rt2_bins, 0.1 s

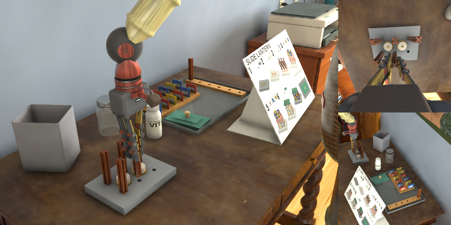R 672 317 124, -1 -1 -100, -38 -92 1, 15. Base. Camera 350 1041 629, 27 -85 -45, -96 -28 -3

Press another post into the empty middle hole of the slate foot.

0 128 128 126 128 128 128 255 128 128 128
